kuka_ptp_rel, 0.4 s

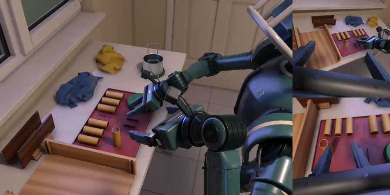R joints 55 27 -66 116 -160 83 60, 520 -35 937, 74 18 -64, 24 -97 0, 44. L joints 29 66 28 142 -84 89 28, 347 259 1187, 75 -44 -50, -48 -87 4, 110. Torso joints 367. Base. Camera 202 749 1669, 25 -74 -62, -95 -32 0

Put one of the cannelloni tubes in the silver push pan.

R: PTP_REL {A1 5.78, A2 -6.90, A3 -9.20, A4 -5.18, A5 -1.24, A6 0.63, A7 8.03}
